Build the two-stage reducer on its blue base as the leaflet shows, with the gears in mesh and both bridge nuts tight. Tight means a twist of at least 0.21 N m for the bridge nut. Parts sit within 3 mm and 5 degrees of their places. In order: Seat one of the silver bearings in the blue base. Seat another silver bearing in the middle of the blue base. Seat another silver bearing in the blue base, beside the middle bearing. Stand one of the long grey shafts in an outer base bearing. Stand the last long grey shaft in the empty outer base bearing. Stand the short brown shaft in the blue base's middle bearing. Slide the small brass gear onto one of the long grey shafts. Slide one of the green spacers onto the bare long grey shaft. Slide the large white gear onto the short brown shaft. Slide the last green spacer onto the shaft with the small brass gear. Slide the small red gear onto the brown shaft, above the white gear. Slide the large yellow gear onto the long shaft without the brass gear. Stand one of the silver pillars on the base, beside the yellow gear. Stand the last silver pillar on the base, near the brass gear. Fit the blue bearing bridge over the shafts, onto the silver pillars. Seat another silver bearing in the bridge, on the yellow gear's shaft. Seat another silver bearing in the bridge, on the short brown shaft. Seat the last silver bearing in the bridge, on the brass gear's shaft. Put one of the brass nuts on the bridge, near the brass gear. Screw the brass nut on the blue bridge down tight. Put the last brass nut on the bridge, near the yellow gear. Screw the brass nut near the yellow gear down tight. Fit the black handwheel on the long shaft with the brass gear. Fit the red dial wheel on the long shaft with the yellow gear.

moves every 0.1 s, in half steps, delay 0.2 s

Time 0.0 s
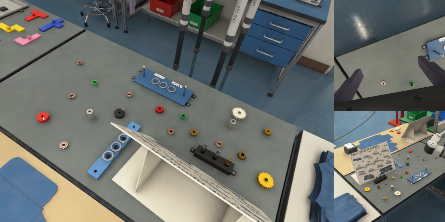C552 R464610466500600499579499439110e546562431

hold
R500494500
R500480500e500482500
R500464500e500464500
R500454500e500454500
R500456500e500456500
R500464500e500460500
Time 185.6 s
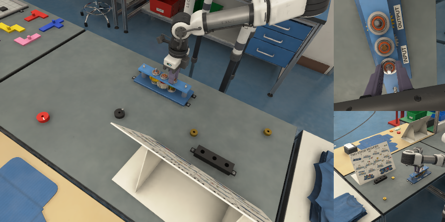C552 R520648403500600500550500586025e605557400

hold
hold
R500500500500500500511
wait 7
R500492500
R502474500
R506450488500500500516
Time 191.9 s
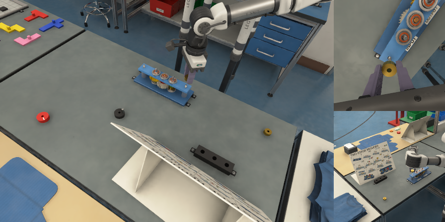C552 R534639396500600500475500597027e618552412

R500516500
hold
hold
R500500500
hold
R500504500
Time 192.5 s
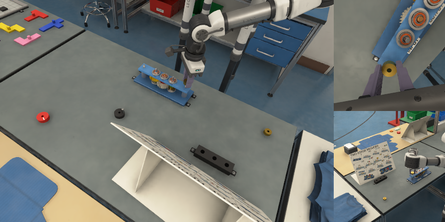C552 R533644396500600500475500597027e617555410

R500508500
R500512500
R500512500
R500510500
R500508500
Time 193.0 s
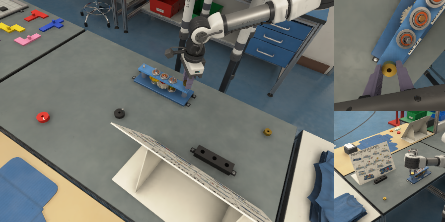C552 R533646396500600500476500597027e617556410

R500506498
hold
hold
R500500500
hold
hold
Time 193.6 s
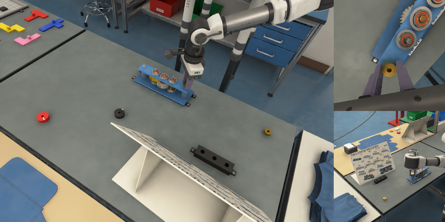C552 R533647396500600500475500597027e617556409

hold
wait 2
R500500498498548500500
R500500498498598500500
R500500500498616500500
R500500500498618500500
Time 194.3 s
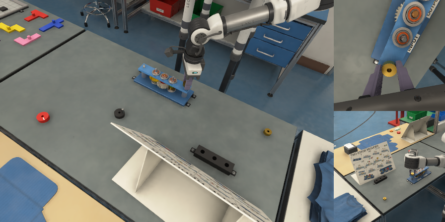C552 R533647396500600500500500600027e617556409

R500500500498618500500
R500500500498618500500
R500500500498618500500
R500500500498616500500
R500500500498616500500
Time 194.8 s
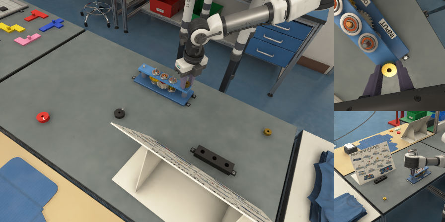C552 R533647396500600500584500555027e616556409

R502500500498618500500
R502500500498618500500
R502502500498618500510
R502502500498618500508
R502502500500610500500
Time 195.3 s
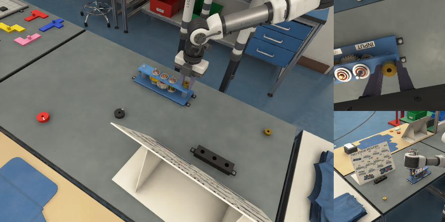C552 R533647396500600500581500441027e616555409

R502502500500568500500
R500500500500516500500
R500500500500454500500
R500500500500406500500e500504500
R500500500500386500500
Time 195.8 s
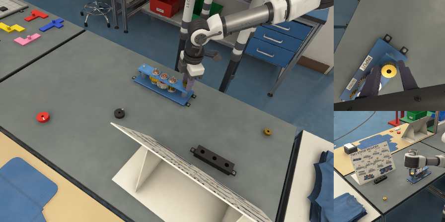C552 R533647396500600500536500407035e616555409

R500498500500382500500
R500500500502380500500
R500500500502382500500
R500500500500382500500e502506500
R500500500500382500500
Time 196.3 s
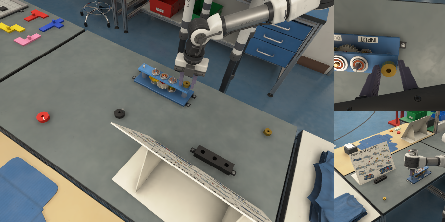C552 R533647396500600500599500487035e616555409

R500500500500382500500
R500500500502380500500
R500500500502380502500
R500500500500382502500
R500500500500382500500
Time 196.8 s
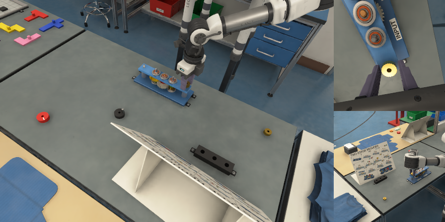C552 R533647396500600500555500583035e616556409

R500500500500382500500
R500500500502382500500
R500500500502382500500e502506500
R500500500500380500500
R500500500500380500500
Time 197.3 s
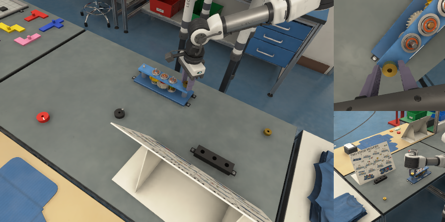C552 R533647396500600500450500587035e616556409

R500500500500382500500
R500500500502382500500
R500500500502382500500
R500500500500382500500
R500500500500382500500e500506500
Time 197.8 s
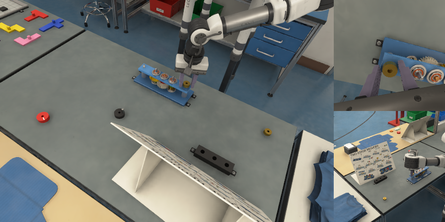C552 R533647396500600500400500493035e617556409

R500500500500380500465
R500500500500380500500
R500500500502390500500
R500500500502432500500
R500500500500476500500
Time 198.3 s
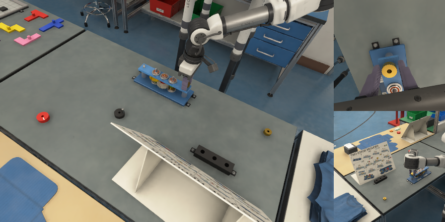C552 R533647396500600499462499408035e617557409

hold
hold
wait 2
R500500500500548500500
R500500500498598500500
R500500500498618500500
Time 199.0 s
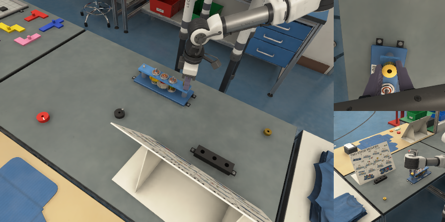C552 R533647396500600500481500402026e617557409

R500500500498618500500
R500500500498618500500
R500500500498620500500
R500500502500620500500e504506501
R500500502500618500500
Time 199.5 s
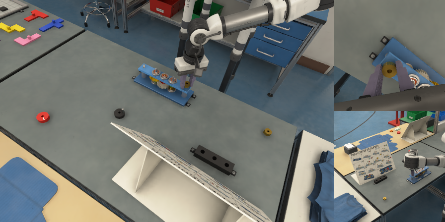C552 R533647396500600500406500465026e616556409

R502500502500618500500
R502500502500620500500
R502500502498620500500
R502500502498618500500
R502500502500618500500
